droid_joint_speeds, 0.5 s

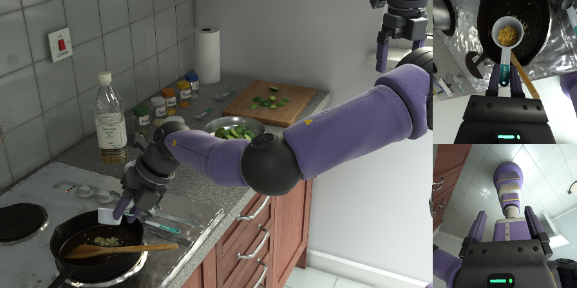R joints 122 17 -92 106 118 -89 88, 277 17 338, 0 0 -100, 0 -100 0, 68. L joints 8 70 -9 73 43 -63 -7, 316 551 120, 22 50 -84, 0 -86 -51, 17. Torso joints 417. Camera -453 674 659, 82 -32 -47, -38 -93 -2

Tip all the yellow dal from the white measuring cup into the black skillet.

[0.00, 0.00, 0.00, 0.00, 0.00, 0.00, 0.00, 0.00, 0.47, -0.22, -0.45, -0.19, -0.54, -0.19, -0.36, 1.00, 0.000]
